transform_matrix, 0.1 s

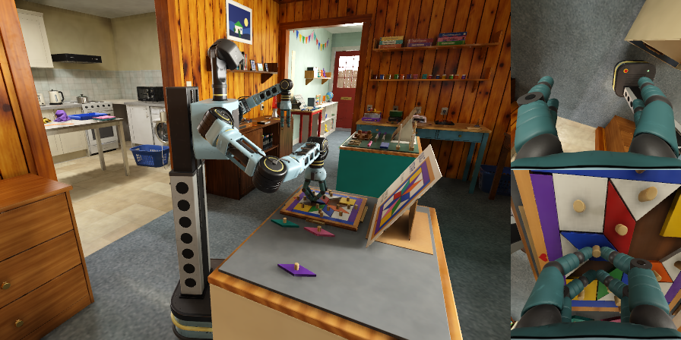R 457 -136 43, 2 0 -100, 94 -35 2, 7, tips 19 -11 131, 19 12 131, -19 6 128, -19 -6 128. L 355 450 260, 0 0 -100, 0 -100 0, 112, tips 19 66 131, 19 -66 131, -19 -66 131, -19 66 131. Base. Camera 274 -1193 504, -6 95 -31, 100 6 0
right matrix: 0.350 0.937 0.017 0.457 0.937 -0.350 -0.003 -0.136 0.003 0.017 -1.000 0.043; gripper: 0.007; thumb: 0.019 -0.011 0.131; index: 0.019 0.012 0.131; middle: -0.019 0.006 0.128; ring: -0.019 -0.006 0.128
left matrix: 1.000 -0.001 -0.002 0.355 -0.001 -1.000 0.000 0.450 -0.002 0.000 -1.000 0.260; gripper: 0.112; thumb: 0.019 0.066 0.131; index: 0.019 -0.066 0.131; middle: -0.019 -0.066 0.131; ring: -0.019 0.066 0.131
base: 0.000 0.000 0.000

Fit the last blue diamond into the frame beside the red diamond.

right matrix: 0.350 0.937 0.018 0.457 0.937 -0.350 -0.003 -0.136 0.004 0.018 -1.000 0.041; gripper: 0.000; thumb: 0.019 -0.003 0.128; index: 0.019 0.000 0.126; middle: -0.019 0.001 0.126; ring: -0.019 -0.001 0.126
left matrix: 1.000 -0.001 -0.001 0.355 -0.001 -1.000 0.001 0.450 -0.001 -0.001 -1.000 0.260
